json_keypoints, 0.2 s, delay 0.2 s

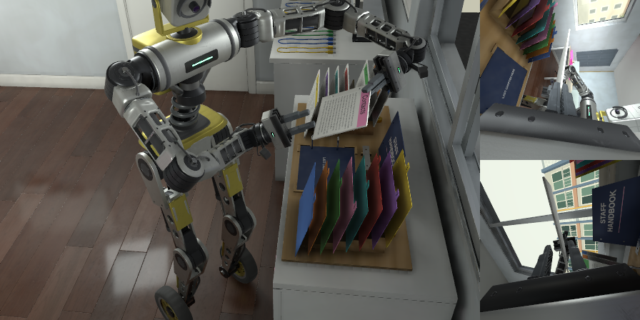R 378 153 1072, 70 59 40, 34 22 -91, 30. L 472 291 1141, -5 -96 -26, -34 -23 91, 3. Base. Camera 1175 -778 1894, -60 51 -62, 67 74 -5
{"right": {"points": [293.6, 82.4, 1023.8, 369.3, 147.1, 1095.3, 386.5, 158.4, 1049.2]}, "left": {"points": [478.1, 407.0, 1172.2, 468.5, 288.6, 1151.7, 476.3, 293.8, 1130.5]}, "base": [0.0, 0.0, 0.000]}

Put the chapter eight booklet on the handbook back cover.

{"right": {"points": [312.4, 98.0, 1034.5, 388.2, 162.8, 1106.0, 405.3, 174.0, 1059.9]}, "left": {"points": [477.1, 407.1, 1171.4, 468.1, 288.8, 1150.4, 474.9, 293.2, 1132.1]}}
